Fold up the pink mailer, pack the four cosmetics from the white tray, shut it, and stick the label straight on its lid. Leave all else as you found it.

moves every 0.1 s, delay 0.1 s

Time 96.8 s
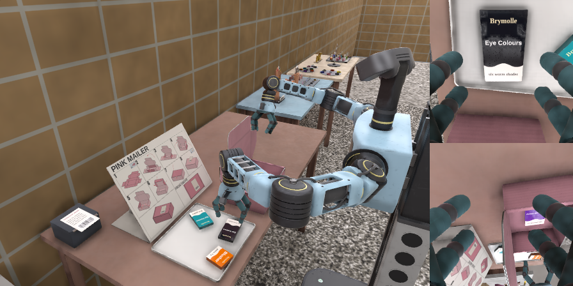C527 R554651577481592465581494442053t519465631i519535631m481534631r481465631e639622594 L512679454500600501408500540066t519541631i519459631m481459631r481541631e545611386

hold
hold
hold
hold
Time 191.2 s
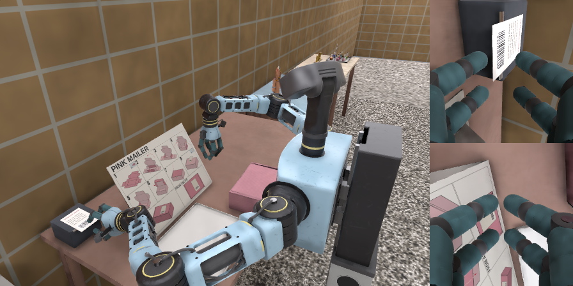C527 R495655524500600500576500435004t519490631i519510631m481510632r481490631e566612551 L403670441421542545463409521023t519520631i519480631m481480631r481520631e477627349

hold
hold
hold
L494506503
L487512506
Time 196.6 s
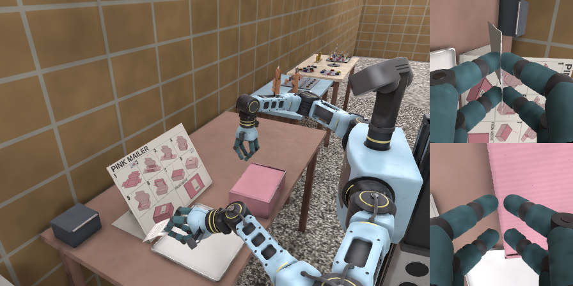C527 R534654522500600500584500446004t519490631i519510631m481510632r481490631e598612558 L473652415416542533461409515000t518505630i519494631m481496630r481506630e553621331

Lm500520489r500480488 B452463525
B456466522
B461471519
B468476516
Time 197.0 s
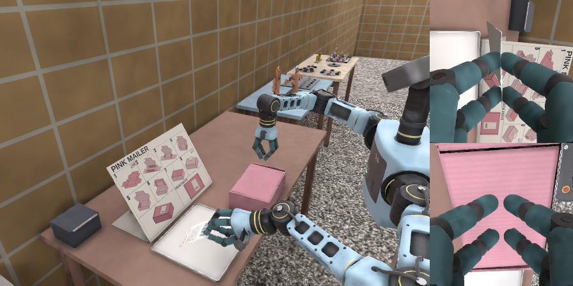C527 R554654523500600500588500453004t519490631i519510631m481510632r481490631e617612565 L502652412413542527460409512000t518505630i519494631m481495630r481506630e593621335

B475482513
B483488508
B492494504
hold
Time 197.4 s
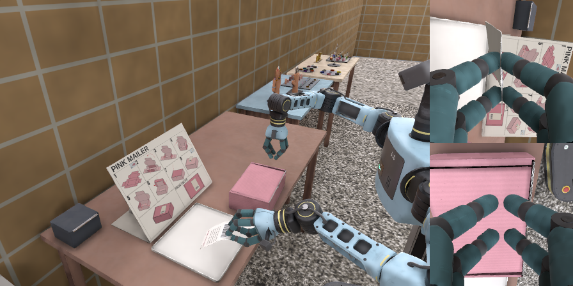C527 R562654524500600500590500456004t519490631i519510631m481510632r481490631e623612567 L513652411413542524459409511000t518505630i519494631m481495630r481506630e605621336

hold
hold
hold
hold
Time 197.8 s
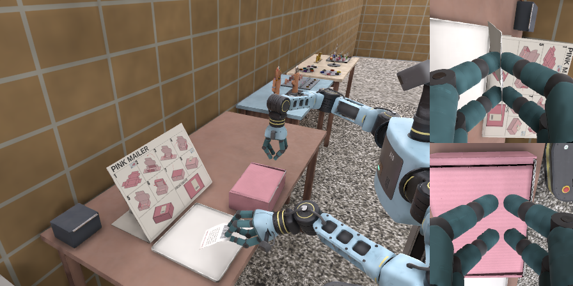C527 R561655523500600500590500456004t519490631i519510631m481510632r481490631e623612567 L512652411413542524459409511000t518505630i519494631m481495630r481506630e605621336

hold
hold
R488500499 L506499515500501500500
R476500499 L514498531500502500500
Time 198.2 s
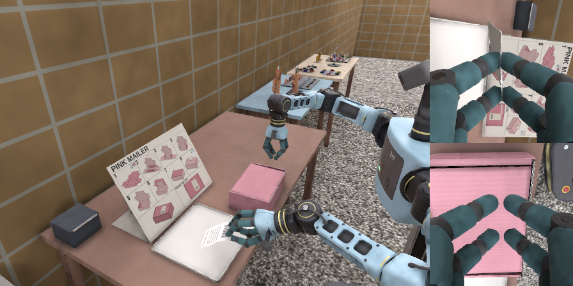C527 R560654523500600500590500456004t519490631i519510631m481510632r481490631e622612567 L512652412413542524459409511000t518505630i519494631m481495630r481506630e605621336

R464500498 L521497550500503500500
R456501498 L526498563500503500500
R452501497 L529497571500504500500
R452500497 L531497574500504500500e450502542
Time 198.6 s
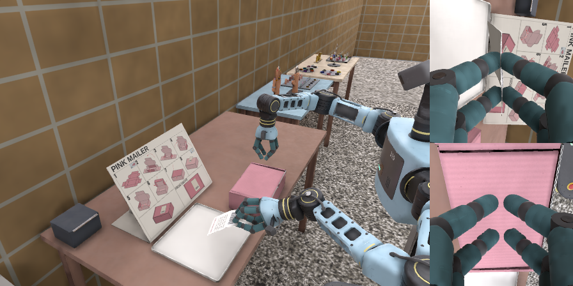C527 R547655523501600499590499456004t519490631i519510631m481510632r481490631e613612559 L520652430414542527460409513000t518505630i519494631m481495630r481506630e594622344

R456500497 L532497574500505500500e451501549
R463499497 L532496575500505500500e452500557
R475499498 L532496575500505500500e456502563
L532497575500505500500t501487494i499523486e461503569
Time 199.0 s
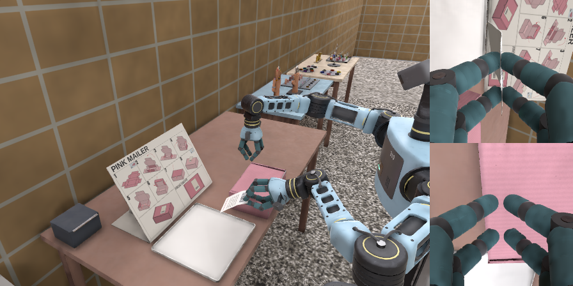C527 R534655522501600499590499456004t519490631i519510631m481510632r481490631e605611548 L530651454415543531460410515000t518505630i519494631m481495630r481506630e578622361

L532497575500505500500e467501572
L532497575500505501500
L532497575500505501500
L532496575501505501500
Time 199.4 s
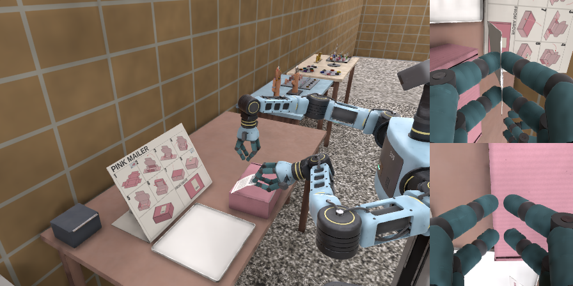C527 R533655522500600500590500456004t519490631i519510631m481510632r481490631e605611546 L540650479417542535461409517000t519505631i519494631m481495630r481506630e569623385

L532498575501505500500
L532500572
L529505562500503500500
L524509548
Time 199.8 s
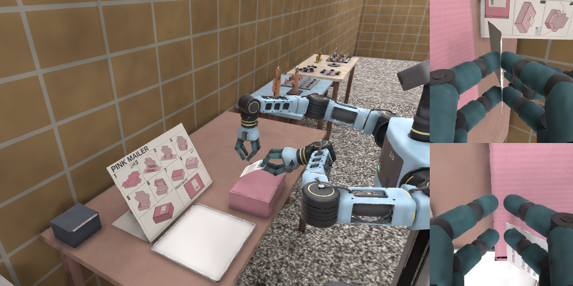C527 R533655522500600500590500456004t519490631i519510631m481510632r481490631e605611546 L550650502418542538462409518000t519505631i519494631m481495630r481506630e569624410

L516509530
hold
hold
hold
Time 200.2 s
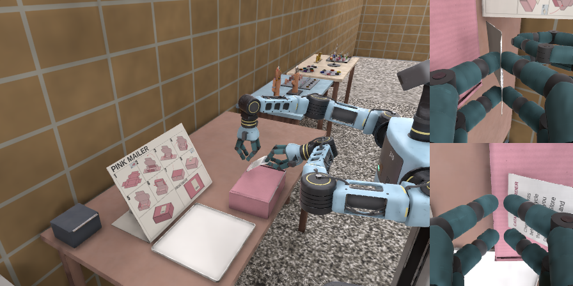C527 R533655522500600500590500456004t519490631i519510631m481510632r481490631e605611546 L554653510418542539462409519000t519505631i519494631m481495630r481506630e571625418

hold
hold
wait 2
R501500498 L500499498
hold
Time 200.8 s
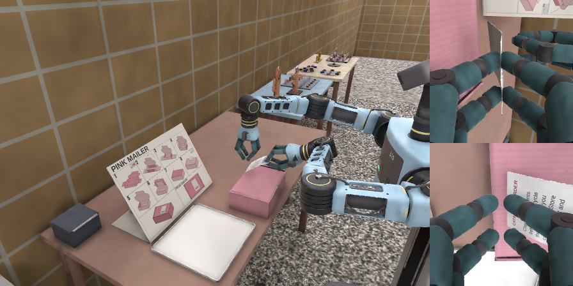C527 R533655522500600500590500456004t519490631i519510631m481510632r481490631e605611546 L553653510418542539462409519000t519505631i519494631m481495630r481506630e571625417

hold
hold
hold
R502499500500499500500 L500508499
R503500500 L498516500500499500500
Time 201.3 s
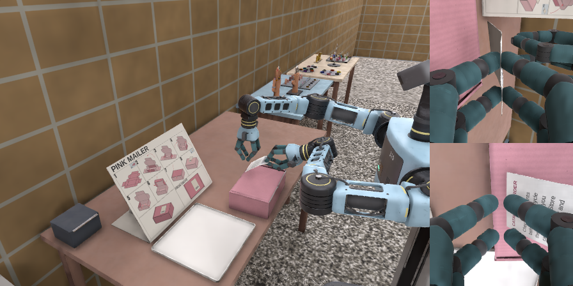C527 R533655522500600500590500456004t519490631i519510631m481510632r481490631e605611546 L553653510418542539462409519000t519505631i519494631m481495630r481506630e570626417

R505508497 L497522500
R508518493 L498523500500499499500
R510528490e503510507 L501524498497500493500
R511534488 L505525497494500486500
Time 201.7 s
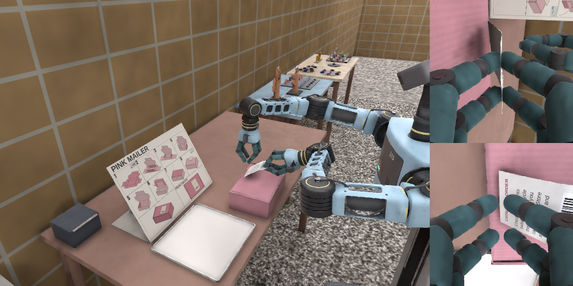C527 R534660521500600500590500456004t519490631i519510631m481510632r481490631e606614548 L552661510419544538460410519000t519505631i519494631m481495630r481506630e571629418

R510535490 L507527496491500481500
R509533493 L507527496491500480500
R506529496 L506519497493500485500
R504522498 L504511498
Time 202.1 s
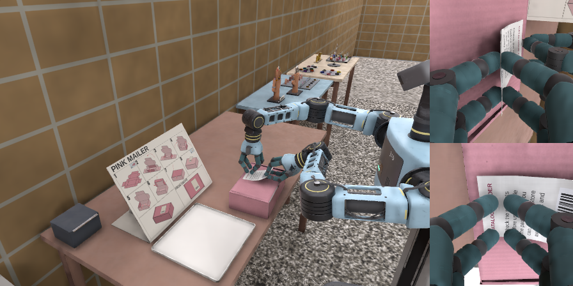C527 R537671518500600500590500456004t519490631i519510631m481510632r481490631e607618550 L554670509430563533443422527000t519505631i519494631m481495630r481506630e571631418

R502514499
hold
hold
hold
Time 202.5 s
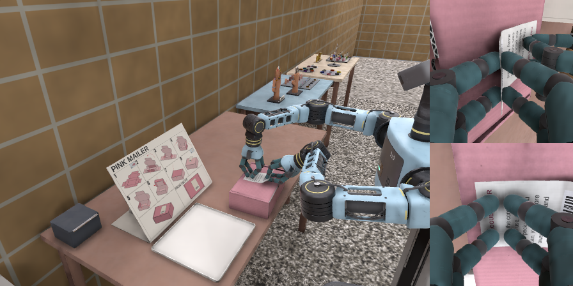C527 R537673518499600500590500456003t519491631i519510631m481510632r481490631e607619551 L555671509431565532441424528000t519505631i519494630m481495631r481506630e572632418

L500499500500500499500t500490495i500517490m500515492r500484491
Rm500500499 L500499500500500498500t500497499i500506498m500505498r500494498
Rt500499500 Lt500501500i500499500m500499500r500501500
Lt500503500i500497500m500497500r500503500
